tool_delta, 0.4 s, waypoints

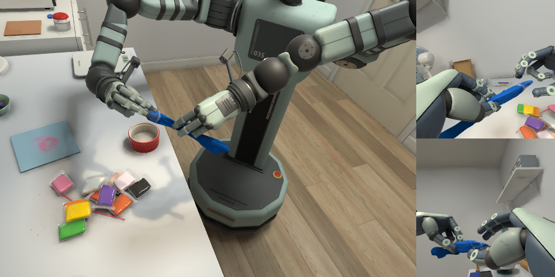R -77 363 433, 88 19 -44, -22 -67 -71, 26, tips 13 20 105, 20 59 105, 5 59 105, -8 34 55. L -11 371 400, -67 74 4, 41 32 85, 0, tips 15 -34 104, 20 -47 106, 3 -44 106, -8 -36 47. Camera 623, 8 70 71, 99 -11 0

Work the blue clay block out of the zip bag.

R500499516500500500498t500501500i500498500m500498500r500500500 L500500500500501500500t500475487i496515493m501513492r500500500
